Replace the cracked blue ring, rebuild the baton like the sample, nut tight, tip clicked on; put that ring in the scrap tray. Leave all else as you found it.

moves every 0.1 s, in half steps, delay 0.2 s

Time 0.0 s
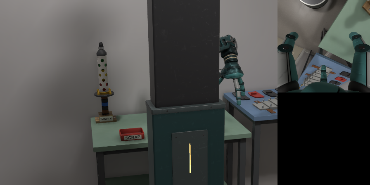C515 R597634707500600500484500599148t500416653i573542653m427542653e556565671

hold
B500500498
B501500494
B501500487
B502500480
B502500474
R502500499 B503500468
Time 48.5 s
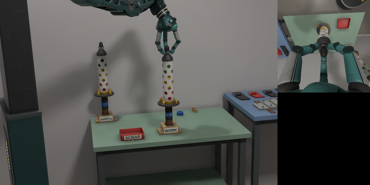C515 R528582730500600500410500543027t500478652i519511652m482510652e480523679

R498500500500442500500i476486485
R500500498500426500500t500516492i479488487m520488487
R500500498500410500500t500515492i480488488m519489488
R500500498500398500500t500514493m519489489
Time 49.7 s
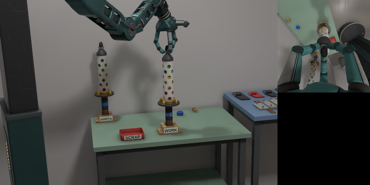C515 R527582730500600500426500433027t500478652i520511652m483510652e480548666

R498500500500604500500t500494500i504502500
R498498500500602500500t500503501i497498501m501499501
R500498500500588500500t500503501i497498501m503499501
R502500500500574498500t500504500i496498500
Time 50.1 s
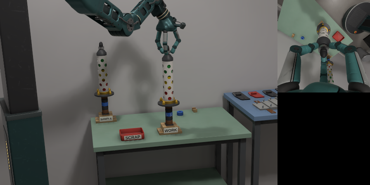C515 R527582729499600500401499488037t500473652i523513652m478513652e479540673

R502500500500562498500t500502499i497498499m503498499
R500498500500542500500t500511496i487493494m513493494
R498498500500520500500t500518492i479488488m521488488
R498500500500502500500t500514494i482490490m517490490
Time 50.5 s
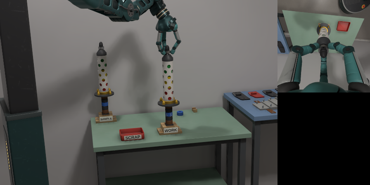C515 R528583729500600500407500538027t500478652i519511652m482511652e480525678

R498498502500484500500t500512495i485491492m515492492
R500498500500458500500t500511495i486492493m513492493
R500498500500438500500i487493493m512493493
R500498498500422502500t500510496i488493494m512493494
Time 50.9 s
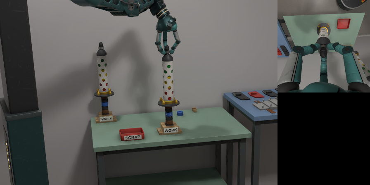C515 R527583730500600500406500535023t500479652i517510651m484510651e479530677

R500500498500406502500
R500500498500398500500
R500500498500396500500
R502498498500414500500t500506498i493496497m507496497
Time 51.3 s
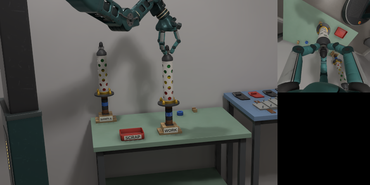C515 R527583730499600500403499476024t500479652i517510651m483510651e479544670

R502498500502448500500t500501500i499500500m501500500
R500500500502480500500t500499500i501500500m499500500
R500500500500500500500t500499500i501501500m499501500
R498500500500526500500t500498499i501501499m499501499
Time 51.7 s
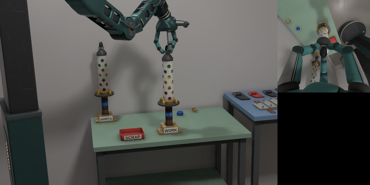C515 R527582730500600500427500432026t500478652i518511652m482510652e481548666

R498500500500562500500t500497499i502501499m498501499
R500500500500590500500t500495500i505503500m495503500
R500500500500604500500m495503501
R500500502500602500500t500503501i498499501m502499501
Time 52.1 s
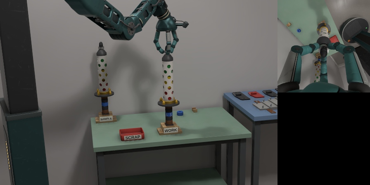C515 R527582729500600500407500463033t500474652i521512651m480512651e479545669

R500500502500586500500t500503501i497498501m503498501
R500498500498572500500t500504500m504498500
R500498500500558500500i497498499m503498499
R500498500500538498500t500509497i489494495m511494495
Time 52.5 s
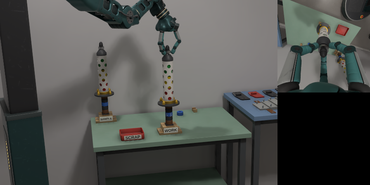C515 R527583730500600500402499520031t500476653i521512653m480511653e479531676

Rt500516493i480489489m519489489
R500500500500498500500t500518491i479488487m521488487
R500500500500478502500t500516492i480488488m519489489
R500498498500454500500
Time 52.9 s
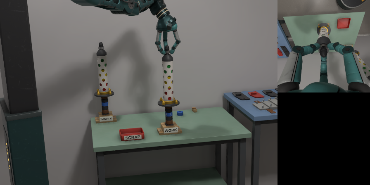C515 R527583730500600500409500542023t500479652i518510651m484509651e480524679

R500498498500436500500t500516492i479488487m520489488
R500498498500420500500t500517492i478487487
R500498498500404500500
R500498498500396500500t500518491i477487486m521488487
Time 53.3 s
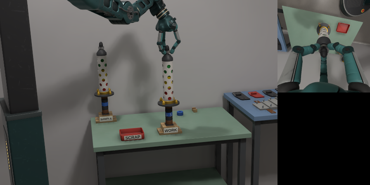C515 R527583730500600500400500508023t500480651i517510651m484509651e479538673

R500498498500396500500t500517492i478487487m520489488
R502498500502420500500t500508497i489494495m510494495
R502498500502454500500t500499500i500500501m500500501
R500500498500482500500i501500500m499500500
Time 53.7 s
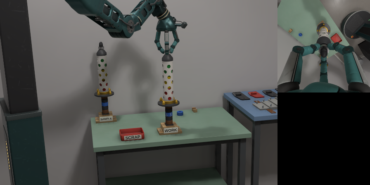C515 R527583730500600499420500440023t500480651i518510651m484509651e480548666

R500500500500494500500t500499499i501501499m499501499
Rt500499499i501501499m499501499
R500500500t500497500i502501500m498501500
Rt500495501i505503501m494503501
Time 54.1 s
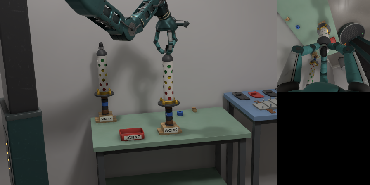C515 R527582730500600500429500430027t500478651i520511652m482510651e481548666

hold
Rt500497501m495503501
R500500500500504500500
R500500500500510500500t500499500
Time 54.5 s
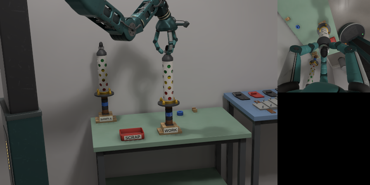C515 R527582730500600500429500430038t500473652i524514652m477513652e481548666

R500500500500534500500t500499500
R500500500500568500500
R500500500500594500500
R498500500500606500500
